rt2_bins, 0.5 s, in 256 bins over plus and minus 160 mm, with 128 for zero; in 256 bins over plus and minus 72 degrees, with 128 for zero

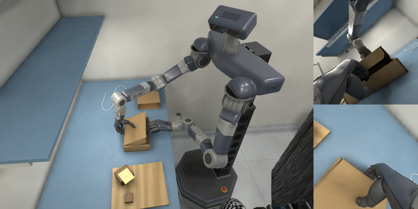R 586 -54 68, -55 10 -83, 81 -14 -56, 71, tips 15 4 124, 21 90 125, 3 90 125, -13 90 122, -27 89 109. L 449 -32 48, 78 -13 -61, -60 10 -79, 32, tips 15 -23 124, 21 -70 125, 4 -69 125, -12 -71 122, -27 -73 109. Base. Camera 576 809 1026, -15 -73 -67, -97 23 -3

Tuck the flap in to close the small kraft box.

0 127 128 127 127 123 128 74 128 128 128 128 127 128 129 128 128 128 128 128 128 128 128 127 129 128 129 133 128 157 128 128 128 128 128 128 128 127 128 128 128 128 128 128 128 128 128 128
